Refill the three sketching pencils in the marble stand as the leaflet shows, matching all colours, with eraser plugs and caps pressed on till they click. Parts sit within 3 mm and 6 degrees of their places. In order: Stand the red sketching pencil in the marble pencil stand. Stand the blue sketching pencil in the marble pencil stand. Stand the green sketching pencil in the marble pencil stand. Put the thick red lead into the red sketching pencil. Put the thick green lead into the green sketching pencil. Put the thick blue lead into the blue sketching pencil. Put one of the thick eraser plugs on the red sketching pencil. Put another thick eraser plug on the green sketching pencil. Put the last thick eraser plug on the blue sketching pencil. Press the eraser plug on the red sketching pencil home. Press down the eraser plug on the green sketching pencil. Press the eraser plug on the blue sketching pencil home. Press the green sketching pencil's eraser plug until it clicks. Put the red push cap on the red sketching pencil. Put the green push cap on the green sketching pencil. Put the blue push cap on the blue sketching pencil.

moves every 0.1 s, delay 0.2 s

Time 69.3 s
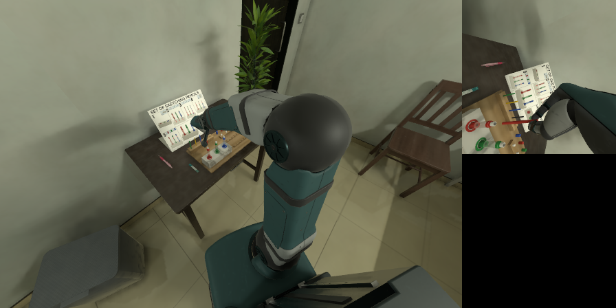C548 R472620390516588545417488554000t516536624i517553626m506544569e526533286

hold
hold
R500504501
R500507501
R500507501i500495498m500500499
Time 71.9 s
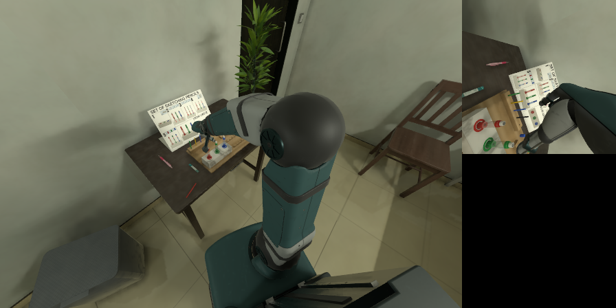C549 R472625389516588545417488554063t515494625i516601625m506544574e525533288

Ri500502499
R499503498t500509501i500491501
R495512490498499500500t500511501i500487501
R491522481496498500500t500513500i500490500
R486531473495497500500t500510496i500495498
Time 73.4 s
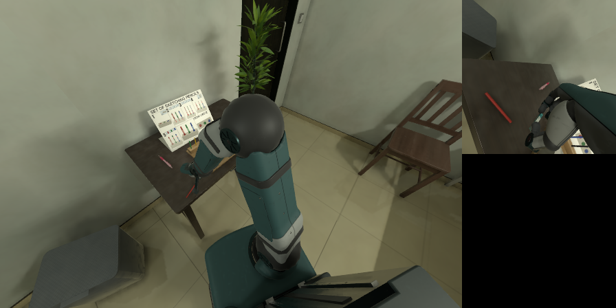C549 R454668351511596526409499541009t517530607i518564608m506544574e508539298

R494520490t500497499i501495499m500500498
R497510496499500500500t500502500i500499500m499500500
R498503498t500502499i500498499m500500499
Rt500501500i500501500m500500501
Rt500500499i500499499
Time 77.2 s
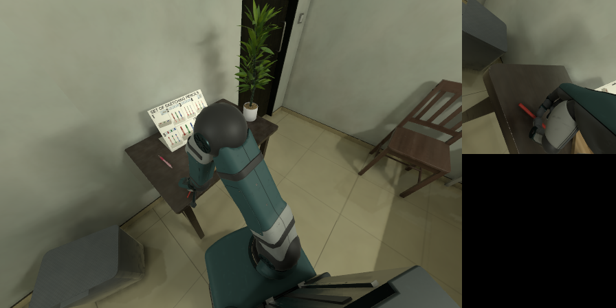C549 R452678347510597523409500541000t517537606i519553608m507544566e499545304

R500479500m500500502
R500482500t500501500i500499500
R500490500t500501500
Ri500499500
Rt500502499i500498499m500500499
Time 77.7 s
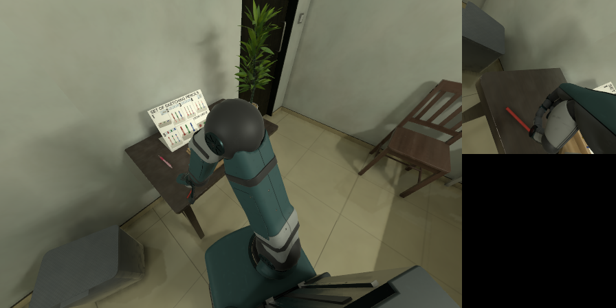C549 R451670347510597523409500541000t518538605i519552607m507544568e505541299

Rt500503499
R500500500499502501500t500502499
R501503500497505503500t500499500i500502500m500500502
R501506501496508504500t500495502i499507501
R501507501495510505500t500493503i499510501m500498505
R501508500495510506500t500494501
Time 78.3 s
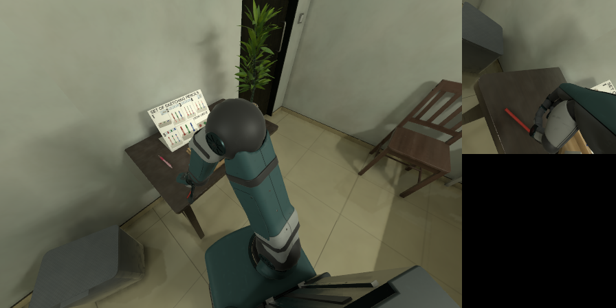C549 R452671347509598520411499545000t518539605i519552607m507544568e504541300

R501508500495510506500t500497500m500499504
R501508500495511506500m500501503
R502508500494511506500
R502509500495510506500
R501512500496507504500
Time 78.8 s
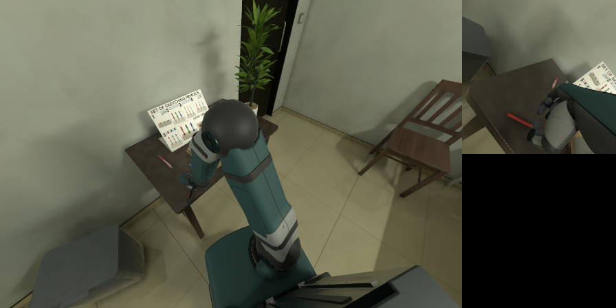C549 R452675347501600509421495562005t518532607i518562608m507543574e502544303

R501514500498505503500
R500512500
R500510500
R500507500500500500500
R500504500
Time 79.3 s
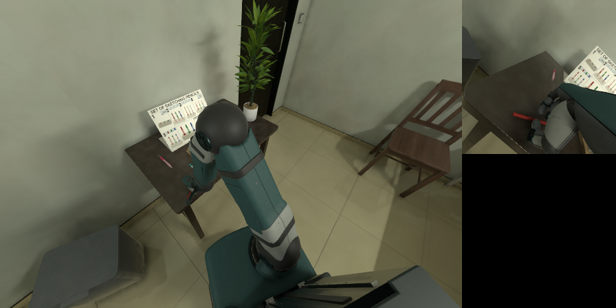C549 R452681346496600504428494570005t518532607i518562608m507543574e498548307

R500502500
hold
hold
Rt500505501i500495500
hold
Ri500495500
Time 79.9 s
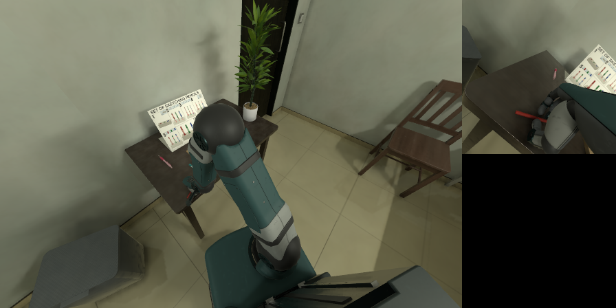C549 R452683347496600504429494570003t518534606i518561608m507543574e497548308

Ri501495500
Ri501495500
Rt500498500i500497500
Rt500498499i500499499m500500499
Rt500501498i500498498m500500497
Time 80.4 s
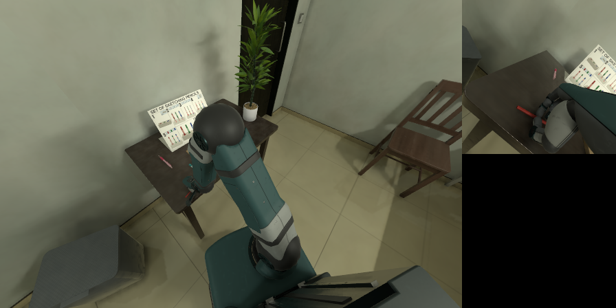C549 R452683347495600504429494570000t518537606i519554608m507543574e497548308

R501501500
Rt500503499i500497499m500500497
Rm500500497
Rm500500497
Rm500500497
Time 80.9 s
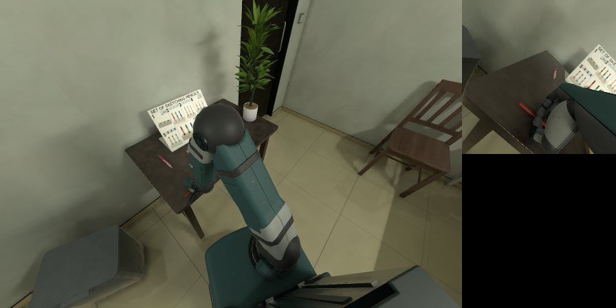C549 R452683347496600504428494570000t518537605i519553607m507543570e497548308

R500500500m500500497
R500497500m500500497
R500494500
R500492500m500501498
R501493500
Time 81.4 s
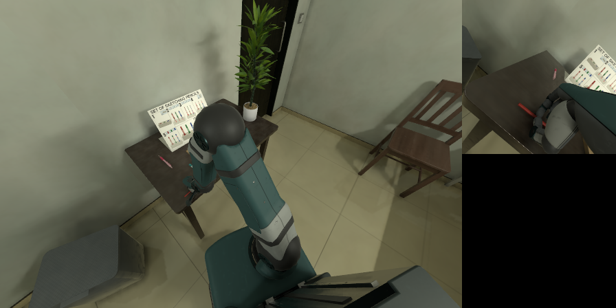C549 R452682346496600504428494570000t517537605i519553608m507544566e498548307

R501496500
R500498500
hold
hold
R499489503503500504500
R498477507507501508500
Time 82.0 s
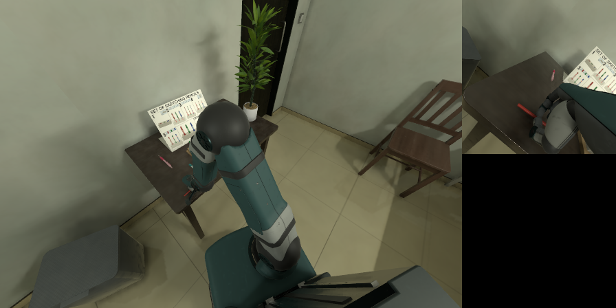C549 R452680346496600504428494570000t517537605i519553608m507545565e499546306

R497467511511502511500
R496462514512502513500
R495460515513502513500
R495460516513502513500
R495460517513502512500
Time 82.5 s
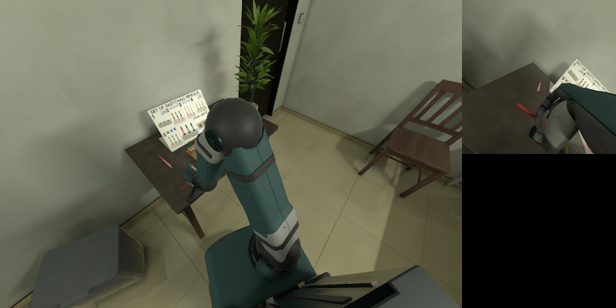C549 R450665352479596520433471569000t517537605i519553608m507545565e507541300

R496460516512502512500
R496460516512502511500
R496461515512502510500
R496468513510501508500
R497477509507501506500
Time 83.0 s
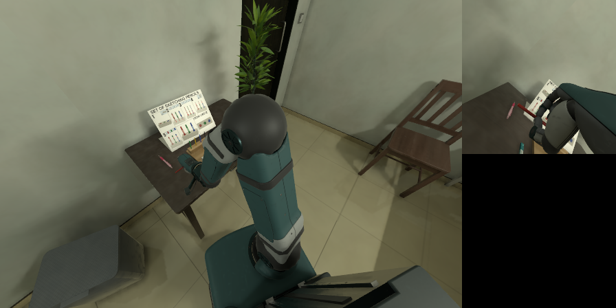C549 R446641362460581543446441560000t517537605i519553608m507545565e513537295

R498488505t501502500
R500496501502500501500
hold
R500501500
R500501500500500501500
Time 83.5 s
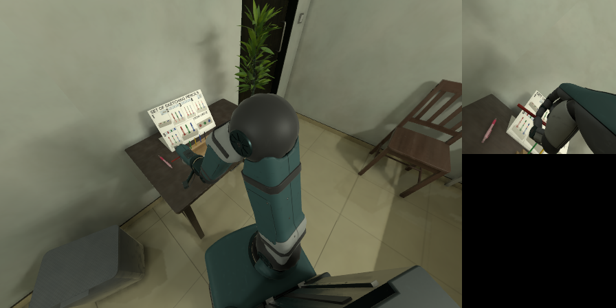C549 R445634364456575549449434556000t518537606i519553607m507545565e514536294

R500501500499501506500
R500501500497502511500
R500502500496503517500
R501503500496503521500
R501504500496502522500
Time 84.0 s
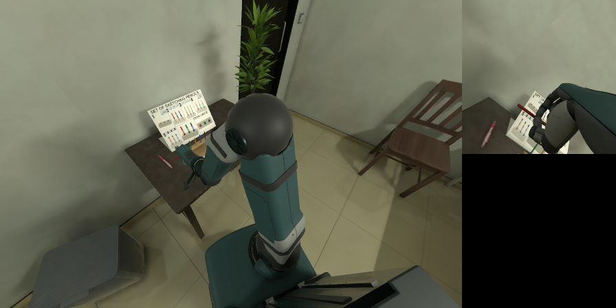C549 R445634364449571548458431559000t518538606i519553607m507545565e511538297

R500504500496502522500
R500504500496501523500
R500504501497500523500
R500505501497499523500
R500504500496498522500
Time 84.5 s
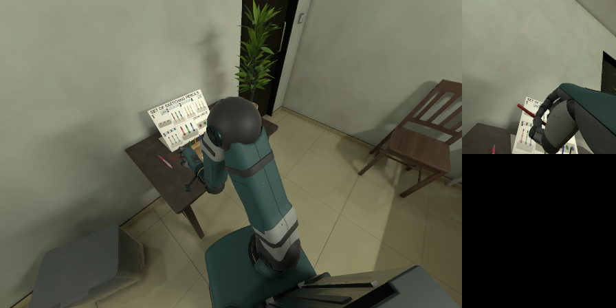C549 R444635364426549545489425565000t518538606i519553607m507545565e501547310

R500504500496497522500
R500504501497496522500
R500504501498497518500
R500503501498497513500
R500501500
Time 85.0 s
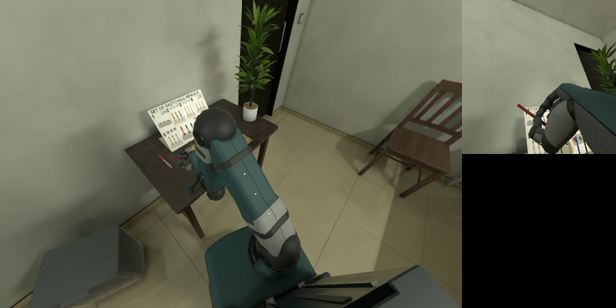C549 R443636364409517538516431570000t518538606i519553607m507545565e492561321

hold
hold
R507497508496500506500
R515493517491500511500
R525492525486501516500
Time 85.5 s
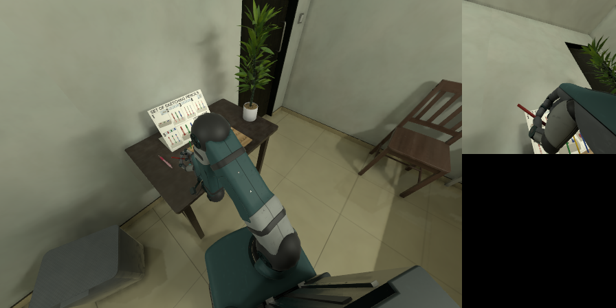C549 R443636364408512536520433572000t518538606i519553607m507545565e491563323

R532493531484502519500
R536494535483503521500
R537494536483503521500
R538495535483503522500
R537497533484503521500
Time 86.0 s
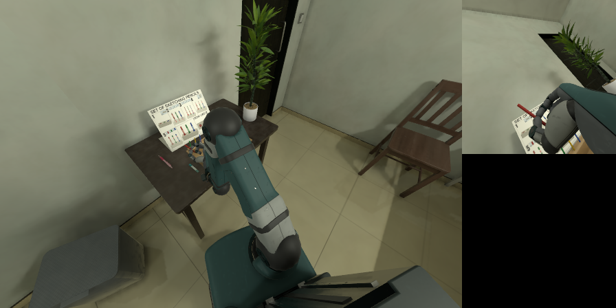C549 R458632379408491538539464585000t518538606i519553607m507545565e501561328

R527503524488502515500
R515507513493501509500
R507507505
R504503502499501501500
hold
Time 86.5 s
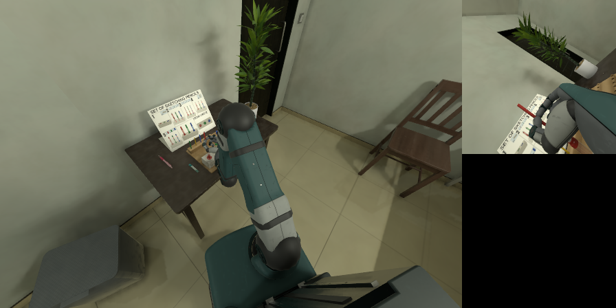C549 R471632391414475544547495588000t518538606i519553607m507545565e507562332

hold
R500503500
R500506500
R500506500
R500504500
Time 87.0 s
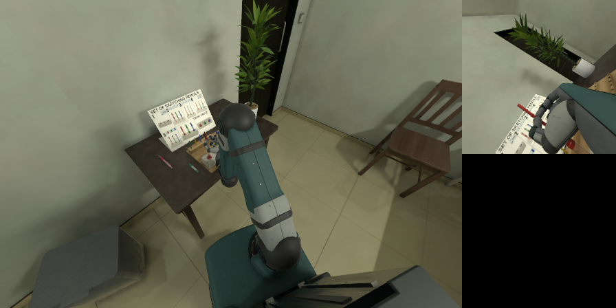C549 R471634391414475545547495588000t518538606i519553607m507545565e506563333

R500503500
R500503500
hold
hold
hold
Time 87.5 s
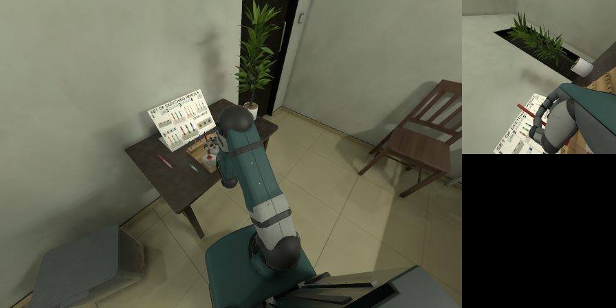C549 R471636391414475545547495588000t518538606i519553607m507545565e506565334

R500502500
R500506500
R500510500
R500512500
R500512500
R500512500
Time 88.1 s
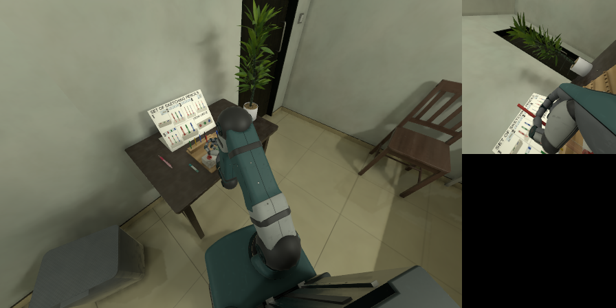C549 R471639391414475545547495588000t518538606i519553607m507545565e505568336

hold
R500503500
hold
hold
hold
